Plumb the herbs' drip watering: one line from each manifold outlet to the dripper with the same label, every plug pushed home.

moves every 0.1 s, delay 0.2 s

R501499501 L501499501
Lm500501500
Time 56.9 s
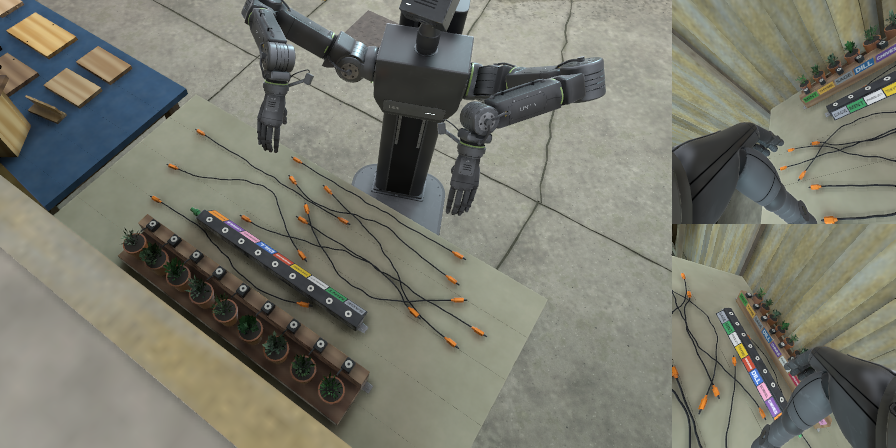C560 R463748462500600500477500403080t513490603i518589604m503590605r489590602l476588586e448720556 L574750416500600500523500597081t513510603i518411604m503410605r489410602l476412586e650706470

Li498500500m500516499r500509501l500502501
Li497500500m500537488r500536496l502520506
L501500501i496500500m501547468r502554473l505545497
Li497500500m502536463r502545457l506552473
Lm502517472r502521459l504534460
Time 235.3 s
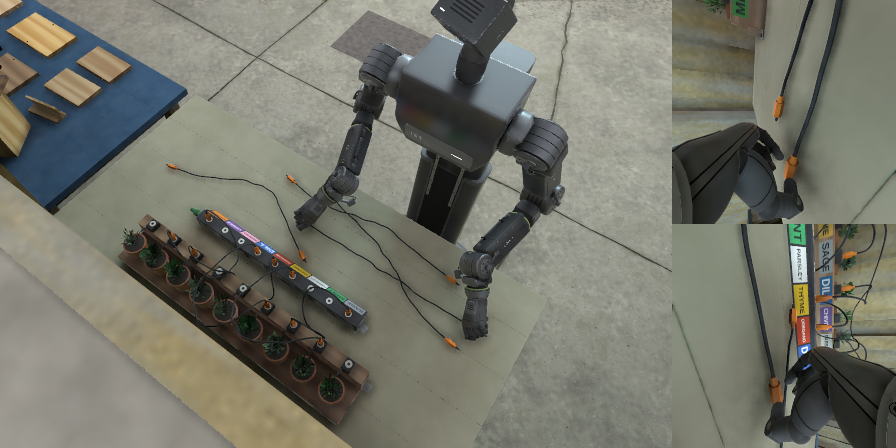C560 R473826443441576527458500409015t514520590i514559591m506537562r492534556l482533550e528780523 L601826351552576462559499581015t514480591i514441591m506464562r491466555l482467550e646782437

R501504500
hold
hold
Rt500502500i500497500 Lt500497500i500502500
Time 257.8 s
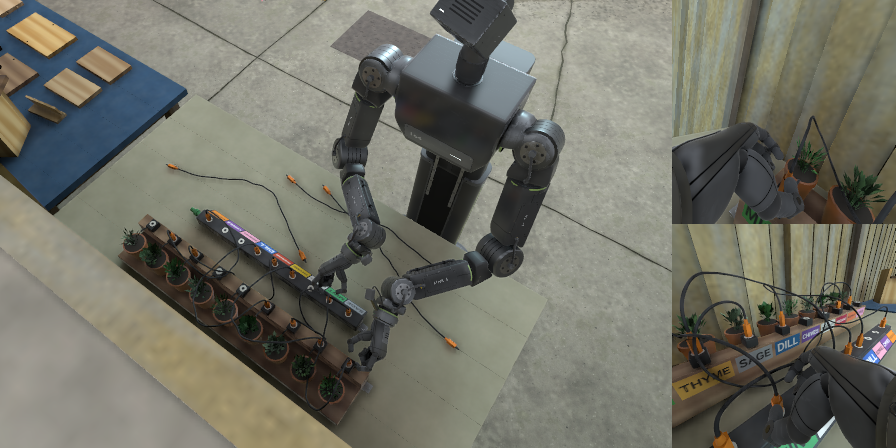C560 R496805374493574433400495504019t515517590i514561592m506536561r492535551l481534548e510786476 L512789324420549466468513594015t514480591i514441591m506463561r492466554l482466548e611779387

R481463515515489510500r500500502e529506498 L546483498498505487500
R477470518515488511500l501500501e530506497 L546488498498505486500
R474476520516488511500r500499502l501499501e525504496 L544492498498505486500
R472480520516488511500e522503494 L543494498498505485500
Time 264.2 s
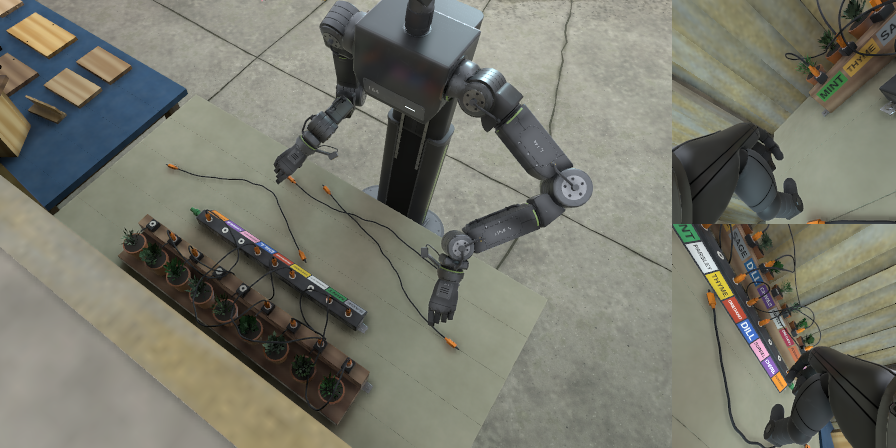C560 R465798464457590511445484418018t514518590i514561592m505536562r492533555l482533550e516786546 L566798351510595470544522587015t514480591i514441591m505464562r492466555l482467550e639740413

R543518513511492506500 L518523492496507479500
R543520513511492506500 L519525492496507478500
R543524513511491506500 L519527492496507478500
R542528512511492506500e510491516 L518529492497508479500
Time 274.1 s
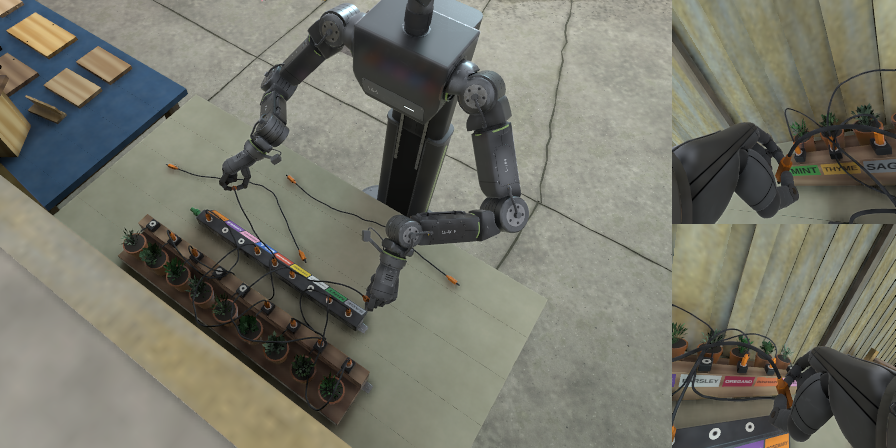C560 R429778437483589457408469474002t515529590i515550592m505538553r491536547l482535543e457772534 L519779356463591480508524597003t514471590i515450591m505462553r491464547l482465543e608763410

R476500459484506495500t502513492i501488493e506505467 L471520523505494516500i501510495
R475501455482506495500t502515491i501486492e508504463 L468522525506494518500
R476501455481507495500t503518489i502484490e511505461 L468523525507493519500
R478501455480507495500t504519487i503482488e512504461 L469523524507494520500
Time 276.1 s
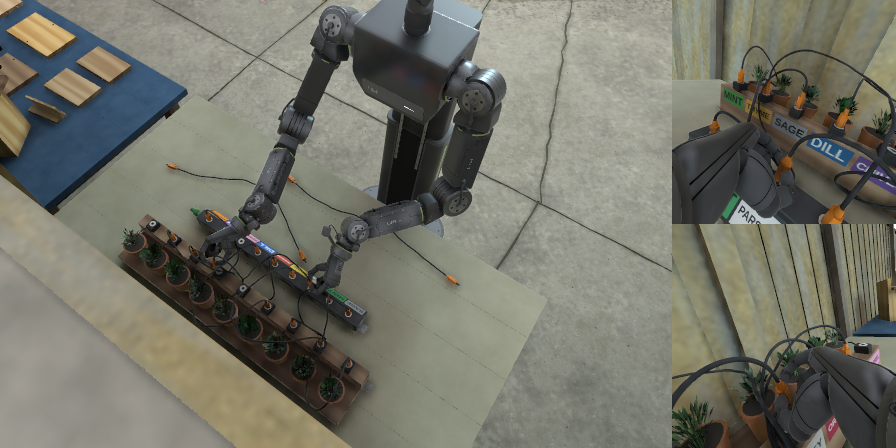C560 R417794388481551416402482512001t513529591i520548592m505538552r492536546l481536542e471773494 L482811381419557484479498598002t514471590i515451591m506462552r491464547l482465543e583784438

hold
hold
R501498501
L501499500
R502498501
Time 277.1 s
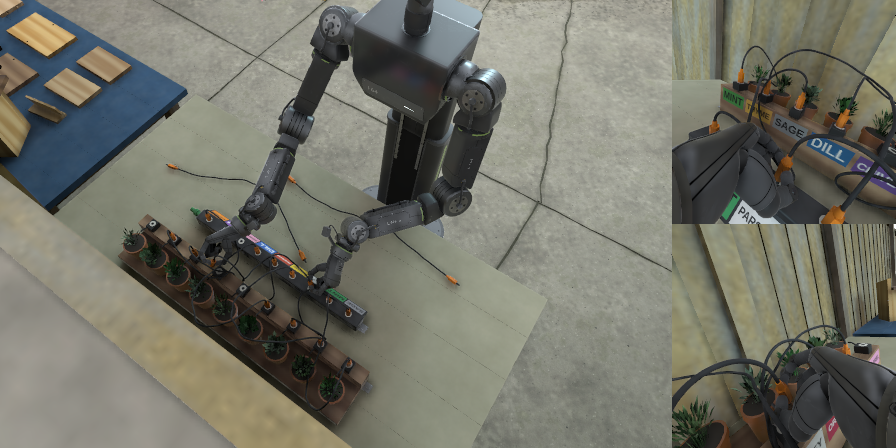C560 R417794388481551416402482512001t513529591i520548592m505538552r492537546l481536543e471773494 L482811380419557484479498598002t514471590i515451592m506462552r491464547l482465543e583784438

R503500499501500489500 L501500501499500503500
R504499498501500485500 L501500501499500504500
R504500498502500484500 L500501502499500504500
R504499498502500484500 L500501502499500503500
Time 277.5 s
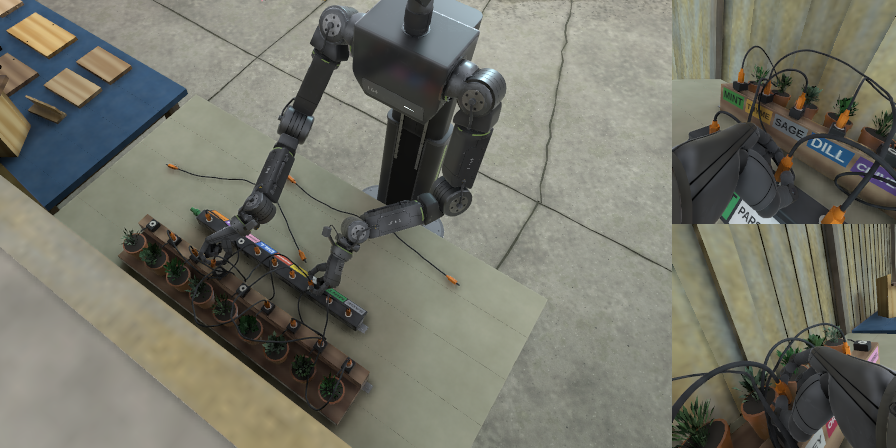C560 R418794387485553416401489512001t513529591i520548592m505538552r492537546l481536543e471772493 L482811380418555483479498598002t514471590i515451592m506462552r491464547l482465543e583784439

R504500499502499484500 L500501502499500503500
R504500499502499486500 L501500501500500503500
R503500499501500488500 L501499501500500503500
R503499500501500492500
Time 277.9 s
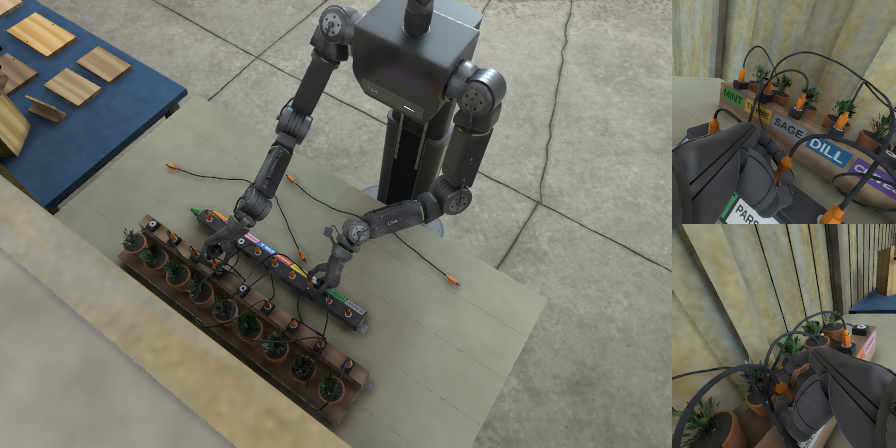C560 R419795387495556417401508511001t513529591i520548592m505538552r492537546l481536543e470770492 L482811381416552483479498598002t514471590i515451592m506462552r491464547l482465543e583785440

hold
R501499501
hold
hold
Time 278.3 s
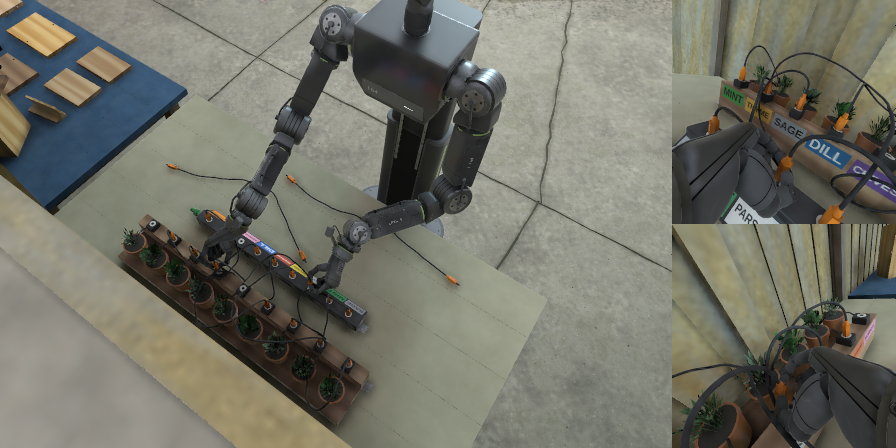C560 R420795386500557418402517511001t513529591i520548592m505538552r492537546l481536543e469770491 L482811381415550483479497598002t514471590i515451592m506462552r491464547l482465543e583785440

hold
R501501501 L499501500
R501502501 L499503500
R501503500 L499504500
R501503500 L500504500
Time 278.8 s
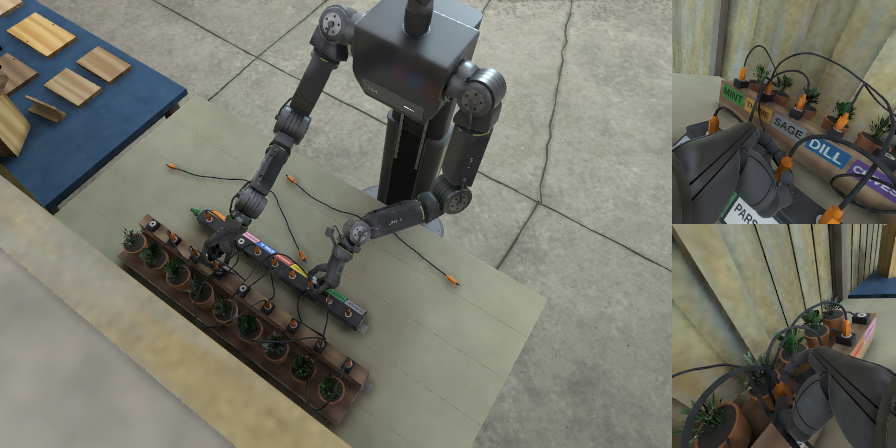C560 R420795386500557418402517511001t513529591i520548592m505538552r492537546l481536543e469770491 L481811381415550483479497598002t514471590i515451592m506462552r491464547l482465543e583785440

R501504500 L500504501
R501505501 L500504501
R501505501 L500504501
R501505501 L500504501500500499500
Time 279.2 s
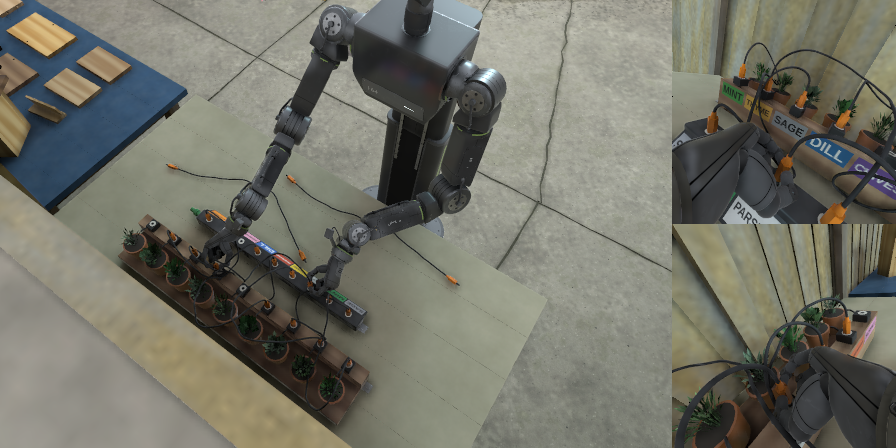C560 R420797386500557418402517511001t513529591i520548592m505538552r492537546l481536543e470770490 L481813380415550483479497598002t514471590i515451592m506462552r491464547l482465543e582785441

R501505500 L500504501500500496500t502488494i502512494
R500505500t503513493m500500501 L500504501501500493500t502485492i503514492
R500505500t503515491i498486492 L500504501502500492500t502483491i503516490
Rt504517490i499484490 L500504501502500493500t502481489i504518488
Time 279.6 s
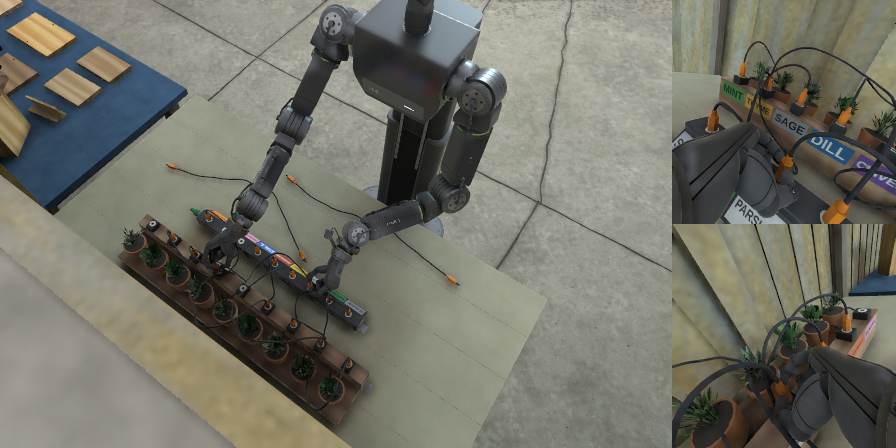C560 R420798386500557418402517511001t513529591i520548592m505538552r492537546l481536543e470770490 L481814381417553483479498598002t515471590i516450592m506462552r491464547l482465543e581784440

Rt504519488i500482488 L500503501501500495500t503479487i505520486
Rt505521486i503480485 Lt503478485i505522484
Rt505523484i504478482
L501502502
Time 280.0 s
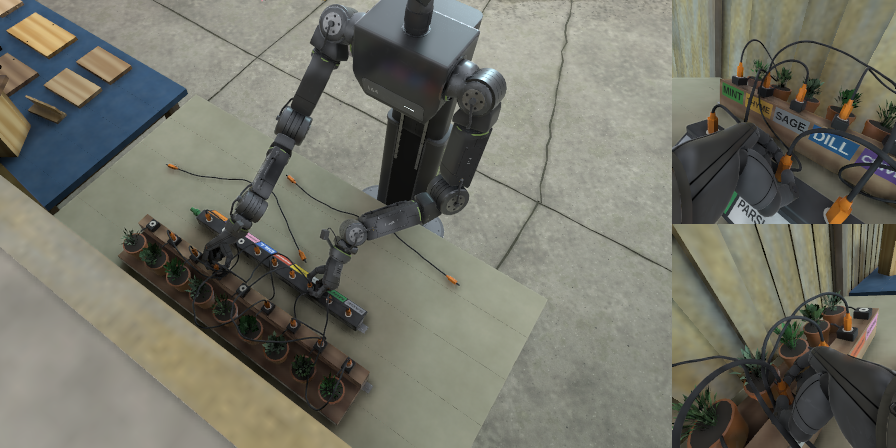C560 R420799386500557418402516511001t513530590i516550592m505538553r492537546l481536543e470769490 L481815380421559484479498598001t516470590i515450592m506462552r491464547l482465543e581784439

Lt502478485
hold
L501502502501500497500
R503502501500500500500 L502503503501500493500
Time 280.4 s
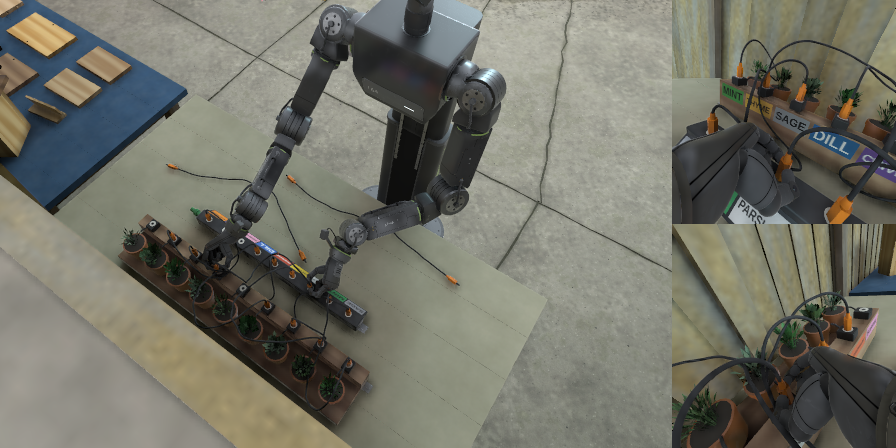C560 R420799386500557418402516511001t513530590i516550592m505538553r492537546l481536543e470770490 L481815380421559484479498598001t516470590i515450592m506462552r491464547l482465543e581784439

R504504501500500502500 L502504503501500489500
R504506501500500503500 L502506504500500488500
R504509501501500504500 L502508503498499489500
R504511501501500505500 L502510503497499491500e494499498
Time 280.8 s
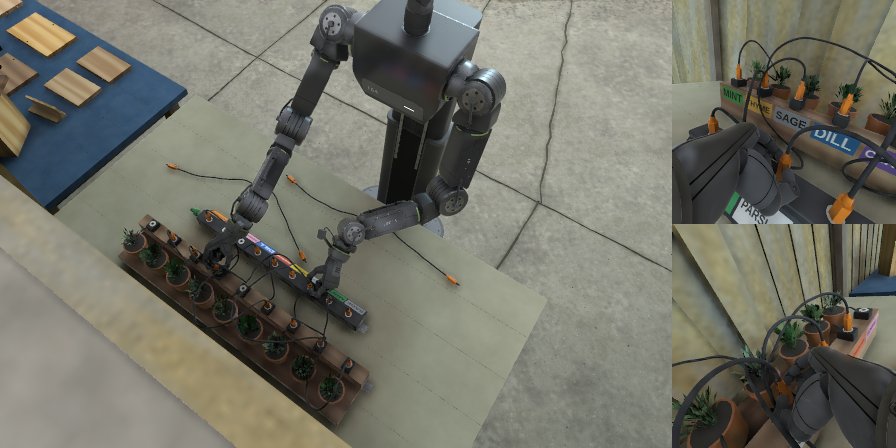C560 R420799386499557418402514511001t513530590i516550592m505538553r492537546l481536543e470770490 L481815381427566484479500598001t517470590i516450592m506462552r491464547l482465543e579783438

R503513501502501505500 L502512503496499493500e495499499
R503513502501501505500 L502512503496500495500
R502512502501501504500 L502512502497500495500
R502513502501500503500 L502513502498500495500
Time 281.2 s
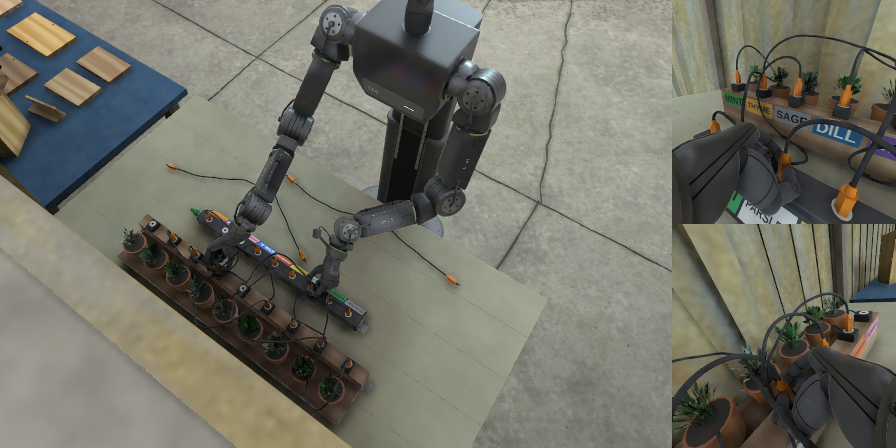C560 R420800385495557418401508512001t513531589i516550592m505538553r492537546l481536543e472770489 L482817381432571479478507597001t519469590i516450592m506462553r491464547l482465543e578783437

R502514501502500502500 L502513502499499495500
hold
hold
R501512502
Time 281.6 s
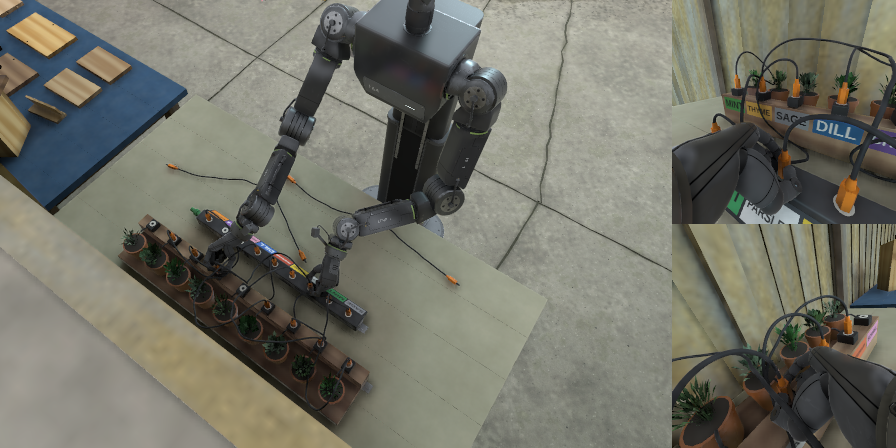C560 R421801385493557418401504511001t515531589i516550592m505538553r492537546l481536543e472770489 L482817381435573477478511597000t520469589i516449592m506462553r491464547l482465543e576782437

hold
R501512502
L502511501
R501508502 L501508501
R501505501t503521487i503477483r500500501l500499500 L501505501t500480487
R501502501t502515492i502482488m500499502r500499502l500499501 L500502501t499486492i503517489m500501502r500500501l500500501
R501499501t500501499i500496496m500498506r500499503l501498504 L500500501t496499499i500504496m500502506r500501503l501502503
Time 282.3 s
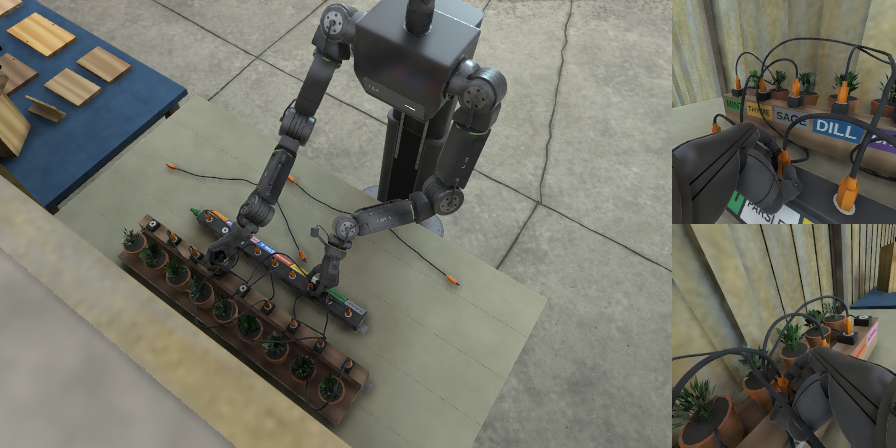C560 R421801385493557418401504511001t515531589i516550592m505538553r492537546l481536543e472770489 L482817381436573477478511597000t520469589i516449592m506462553r491464547l482465543e576783437

Rt499491503i498507499m500500506r500498507l501499504 L500499501t495510501i499493499m500501506r500501505l501502504
R501499501t500489502i498509499m500500507r500499504 L501499501t494512502i499491500m500501507l501502506
R501499502t500488502i498509500m500500505 Lt495512502i499491501m500499506
R501496503t500494500r500500502l500500501 L503497501t498505501i499494501r500500502
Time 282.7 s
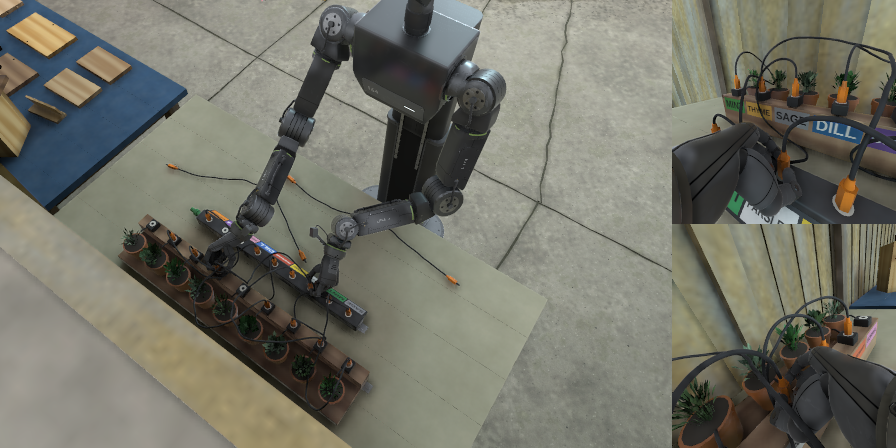C560 R420801385493558419401504512009t514525590i515555591m505537559r492534552l482534547e472771489 L482817381436574478478510597009t516476590i515445591m506464559r491465552l482467547e576783437

R502492506t500499500i500501500l500500501 L505492502i499496500
R502488509l500500501e495502509 L507486503t500499500r500500502
R502480515r500500502l500500501e490504516 L508475503i499499500m500500499
R502474521t499496500i499503500l500500501e482503523 L508465503i500501500
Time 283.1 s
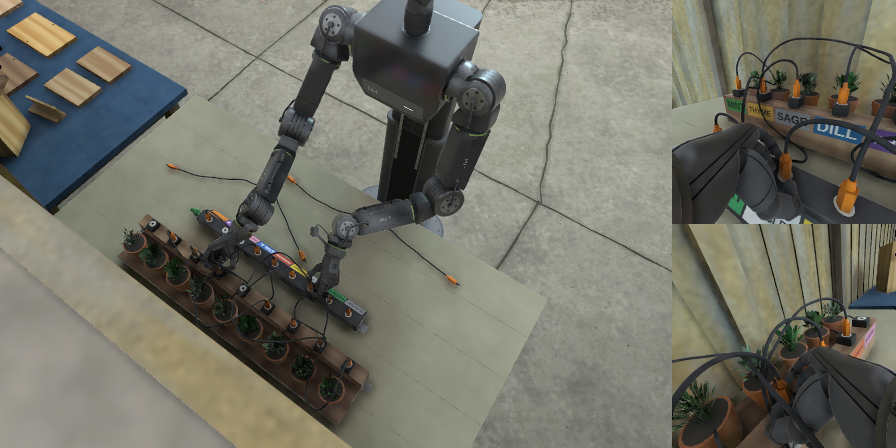C560 R421799387493558419401505512016t514520591i514560591m505536562r492534554l482534548e472772491 L483815381436574478478510597018t514481591i514438592m506463563r491465554l482467550e578783438

R503463525t499491500i499509500e480502527 L508452503i500503500
R505456528t498487504i498514505e481501527 L510443501500501499500r500501501
R509456534t499485510i499517512l501499501e486504529 L521443496499503494500
R515461540t500484513i500517513r500499500e491507533 L533449491499505488500i500501500
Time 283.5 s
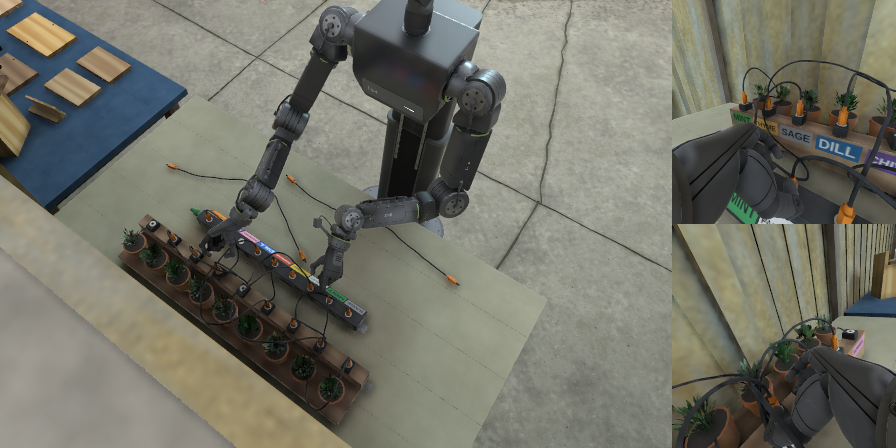C560 R421788394493558419401504512027t513512591i513568592m505536562r492534555l481534549e466773500 L485801382437574478478510597016t514480591i514440592m506463562r491466555l482467550e581783435

R520472547t500485509i500509508e496510539 L547460487498506483500
R524481550501499501500t502491504i501503502e499510543 L553470485498508480500e520499496
R525490550506496504500t500497501i500501500e496506543 L555480485498508479500e503514530
R523494547512492507500t500499500e491500540 L553488485498508479500e482523555
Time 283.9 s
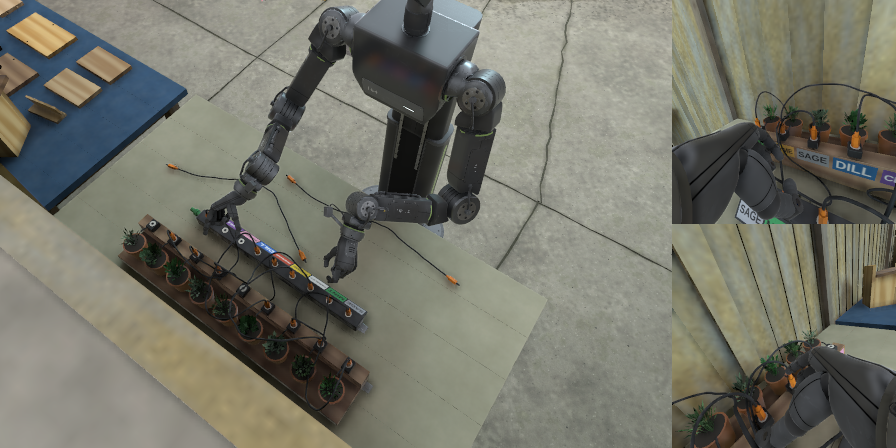C560 R427777409493558419401504512053t513494604i513583605m505536562r492533556l482533550e464776513 L499786378448583480486515598016t514480591i514441592m506463562r491466555l482467550e588780428

R520497544516490509500e486494536 L551495486498506480500e470520560
R519500541518489510500 L549499487498506481500e465513553
R519503537519488510500 L547502489498506481500e465506544
R520504534519488511500e513509521 L545503490498506481500e467502535
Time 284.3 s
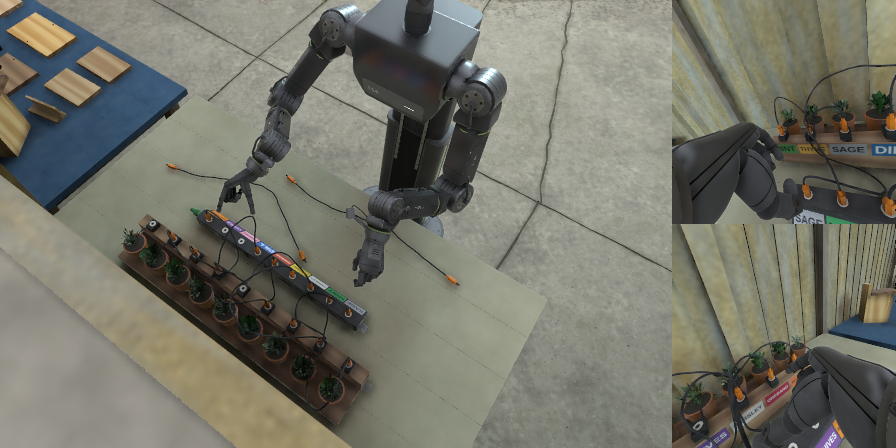C560 R434776424494569428400494502055t513493604i513586605m505536562r492533556l482533550e460775526 L516782373466592482500519598015t514480591i514441592m506463562r491466555l482467550e581786446

R519504532519488511500e555532507 L544504492498505482500e472499527
R518507532518488511500e585544496 L542504494498505482500e477498521
R516510533519489511500e588537493 L542504496498505483500e484498516
R515512533519490511500e574524496 L541506498498506483500e491499512
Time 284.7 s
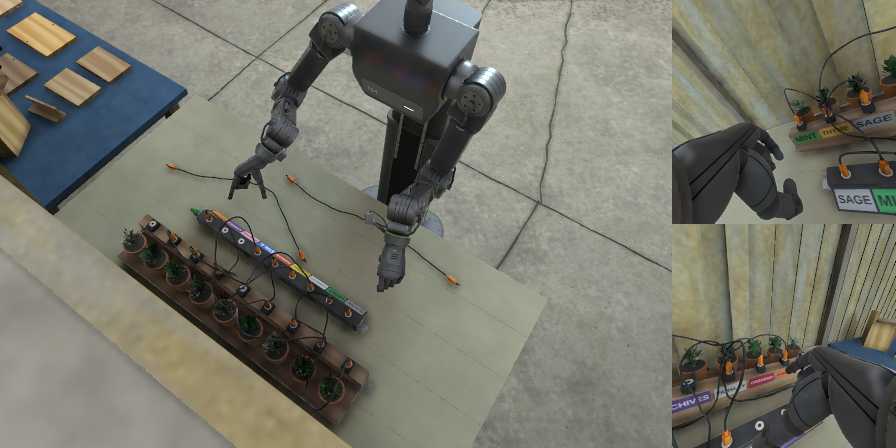C560 R441778436495583444403483485055t513493604i513586605m505537562r492533556l482533550e472782531 L532783370484597482511520597016t514480591i514441592m506463562r491466555l482467550e572787456

R514513531519490511500e557513501 L539507500498506484500e499501510
R514514530519489511500e543507507 L537508502499505484500e507502508
R515515528519489511500e530503514 L536509504499505484500e516504507
R515516528519489511500e520501520 L536511506499505484500e525506506
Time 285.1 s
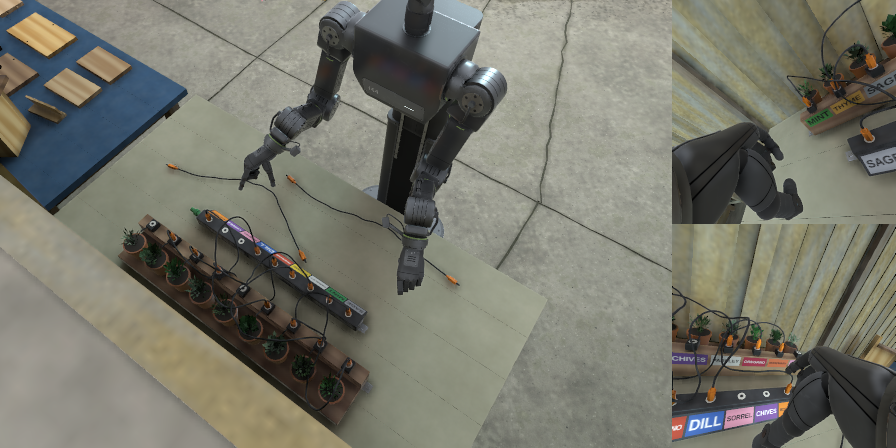C560 R446782447490592462408477468055t513493604i513586605m505536562r492533556l482533550e494788531 L546786370502598480521519596016t514480591i514441592m506463562r491466555l482467550e571787460

R515517527519489511500e510498525 L536512508498505484500e537507507
R515518526519489510500t500504500i500496500e504496529 L535513510498505485500e545506507
R515519525519488510500t500507497i500491494e499494531 L533515513498506485500e545504511
R514520525518488510500t500511493i500487489e506495528 L532517515499506485500e540502516
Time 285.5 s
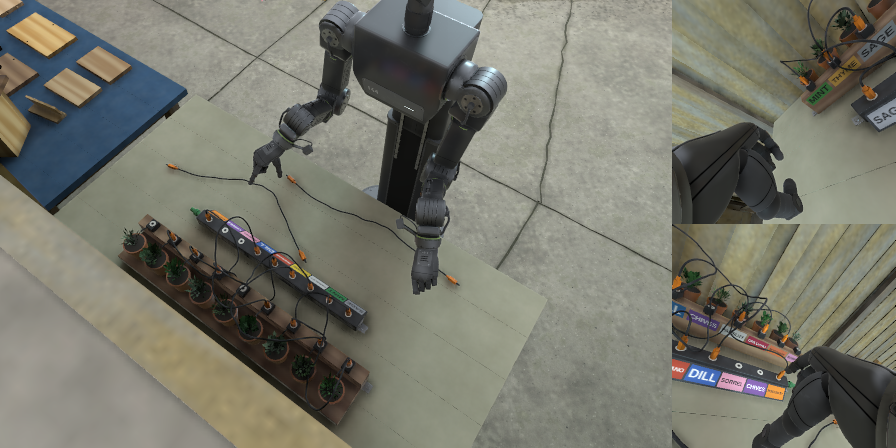C560 R450788457481596481417474451054t513494604i513584605m505536562r492533556l482533550e499788539 L558789372519596478530516594016t514480591i514441592m506463562r491466555l482467550e582789462

R514522525518488510500t500512487i500489487e513495526 L530519517499506485500e535500521
R514523525518489510500t500511488i500490491e515494526 L529519519499505486500e532498525
R514524524518489511500t500511492i501490496e520493524 L528521521499505486500
R515525525518489511500t500509497i501490499e518491525 L527523522499505486500
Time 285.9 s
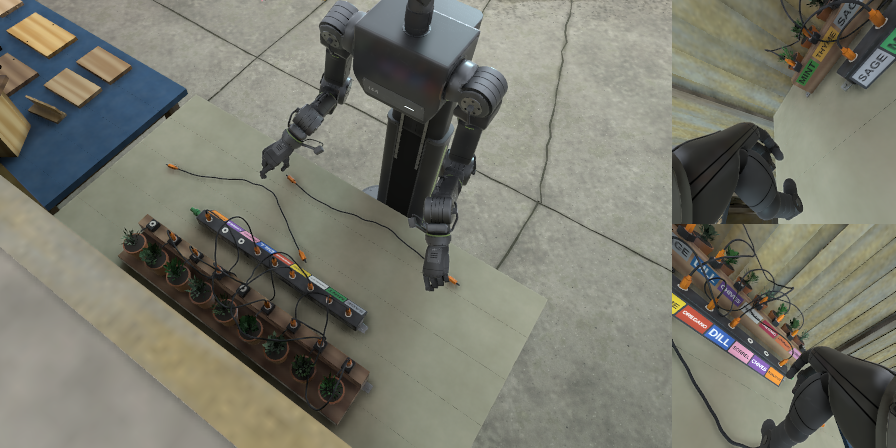C560 R455795465471596499428478435031t513508593i513569593m505536562r492533556l482533550e502786549 L569795377533591475539511591016t514480591i514441592m506463562r491466555l482467550e595789469

R514526525519489510500t501505499i501495500e519490525 L527525521499505486500e542490524
R515528525519489510500t501503500i501497500e516489524 L527527521499505486500e553485517
R514531523519489510500i500499500e517489522 L527530521499505486500e559481510
R514534521518489510500e512490521 L525534520499505487500e554480507
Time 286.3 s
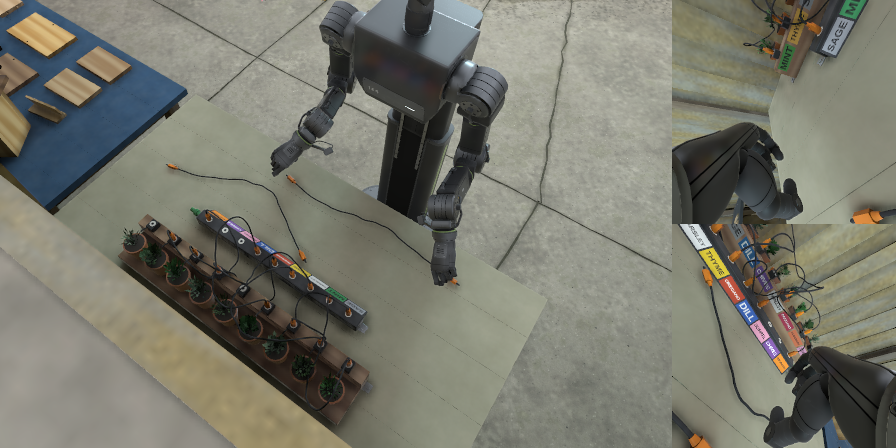C560 R459804474459590515440485422019t514517590i514560592m505536562r492533556l482533550e509783557 L579803384546584471546506589016t514480591i514441592m506463562r491466555l482467550e608786477

R511534518516490509500t500503500e506492517 L521535516499504490500e538483507
R508532514514491508500t500504499i501495498m500500499r500500499e501494512 L515533512e521489509
R504526509511493506500t500502500i500499500m499500500r500501500 L509527508
R502520504508495504500t500504499i500496499m500500499r500500499 L504521505
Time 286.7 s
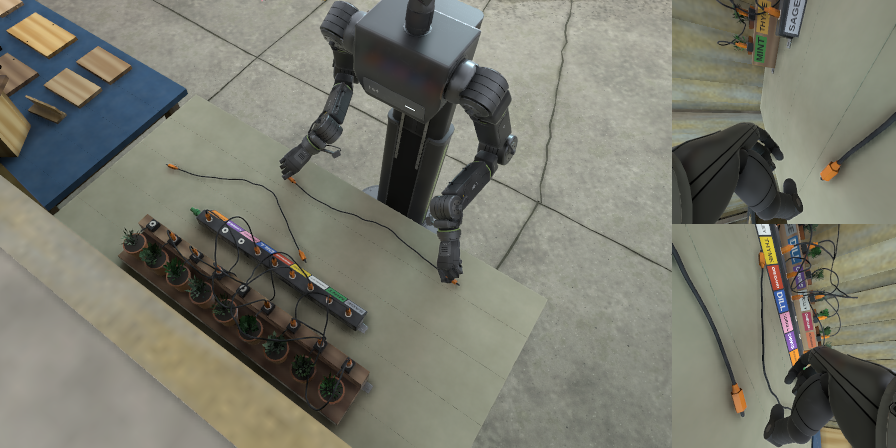C560 R463815481446580526451495413015t514519590i514558591m505537562r492533555l482533550e512780564 L587815389555577467550501586016t514480591i514441592m506463562r491466555l482467550e623780480

R501512502t500500501i499502501m500500501r500500501 L502512502
Rt500499500
hold
R500500500t500499500i500501500 L500500500
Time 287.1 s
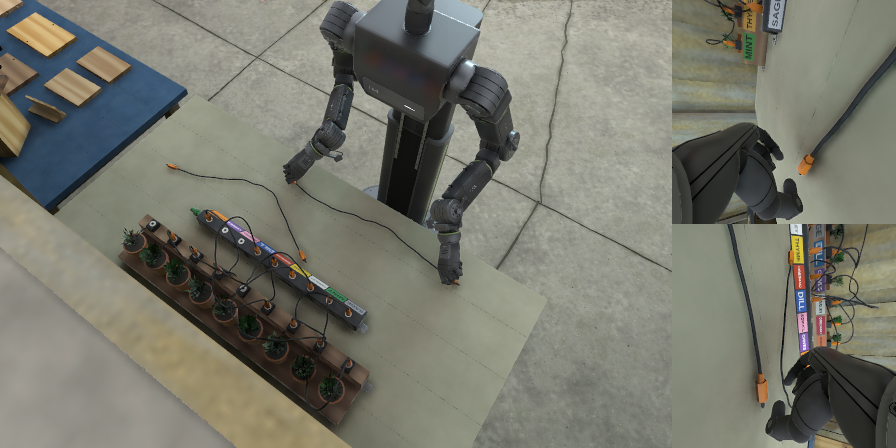C560 R463820482442576529455500411013t514521591i514558591m505536563r492533556l482533550e511780564 L588820391555577467551500586016t514480591i514441592m506463562r491466555l482467550e623780482

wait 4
R499501499 L499500499
hold
hold
hold
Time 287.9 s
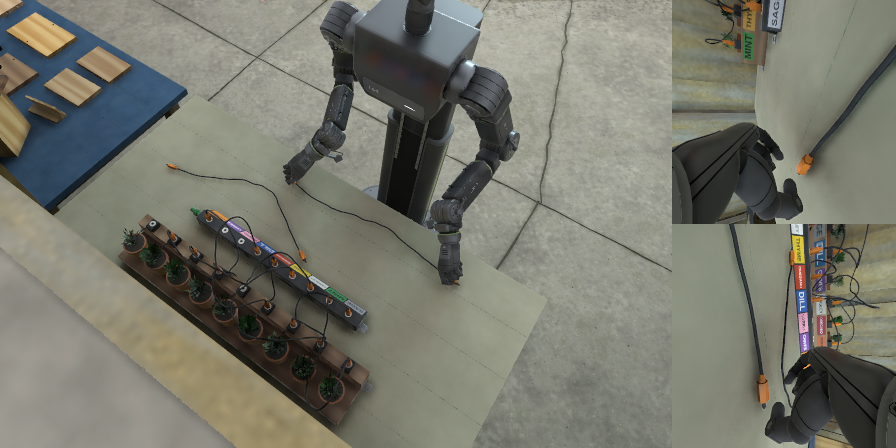C560 R463820482442576529455500411015t514520591i514559591m505536563r492534556l482533550e511780564 L588820390555577467551500586016t514480591i514441592m506463562r491466555l482467550e623780482

hold
R499504501500499500500 L500504501500501499500
R499508501 L501508501500502499500
R499513501500498500500 L501512501500503499500
R499515501 L501514501500503500500
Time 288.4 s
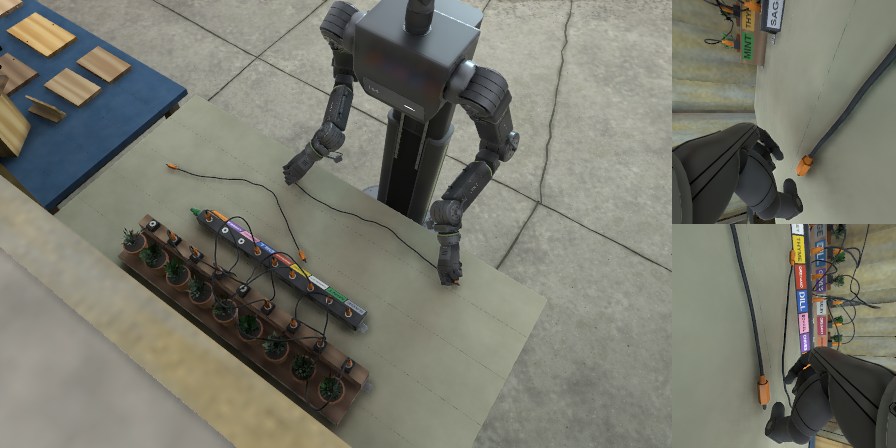C560 R463822482442576528456500410015t514520591i514559591m505536563r492534556l482533550e511780564 L588821390555576467551500586016t514480591i514441592m506463562r491466555l482467550e623780482

R499515501 L500515501
R499513501 L500513500
R499510500 L500510500
R499507500 L500507500
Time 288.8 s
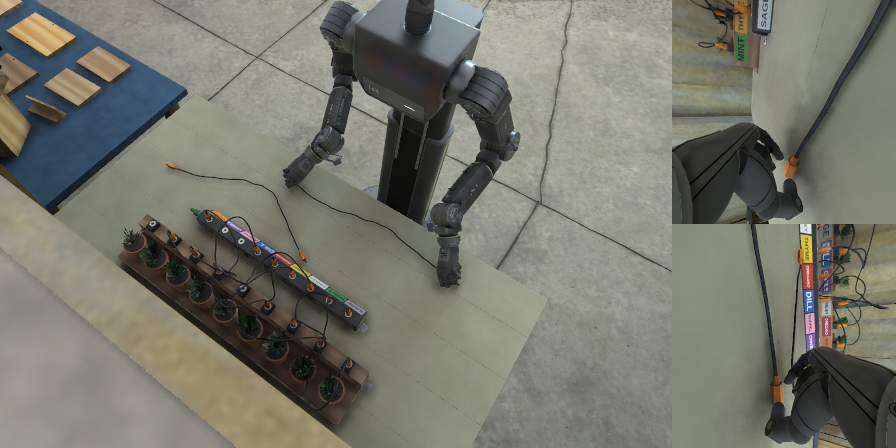C560 R462827482442576528457500410015t514520591i514559591m505536563r492534556l482533550e510780564 L588826390555576465553500584016t514480591i514441592m506463562r491466555l482467550e623780482

hold
hold
R500502500 Lt501500500
Rt501502500i500498500 Lt501498500i500503500
